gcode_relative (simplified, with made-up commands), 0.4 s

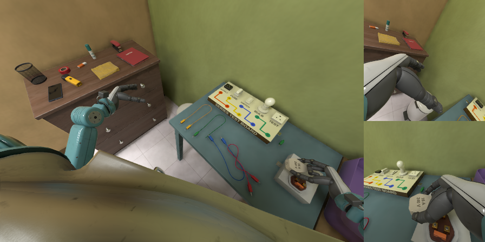R 369 -396 93, 35 65 -67, 88 -48 -1, 33, tips 15 13 124, 16 78 125, 6 44 63. L 429 340 219, 68 -63 -39, -65 -76 9, 96, tips 15 12 123, 21 -106 124, 4 -106 125. Base. Camera 109 22 617, 51 17 -84, 32 -95 0

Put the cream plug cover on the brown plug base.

T1 G91 G1 X-11.1 Y-10.5 Z2.1 A0.3 B0.1 C16.3 S18.6
